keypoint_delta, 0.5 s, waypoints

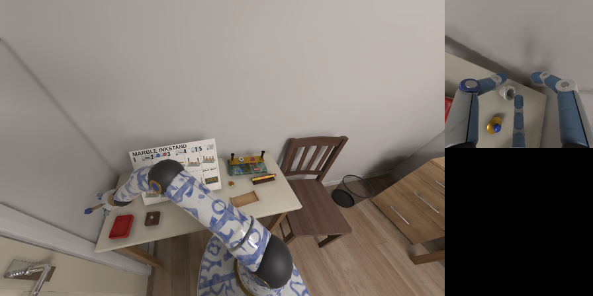R -579 713 340, -74 64 23, -6 -39 92, 47, tips 0 -31 147, 27 16 146, -27 15 147. Base. Camera 1598, 0 70 71, 100 0 0

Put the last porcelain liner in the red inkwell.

R506520515499499500499499500t500500500i500500500m500500500 B500500500
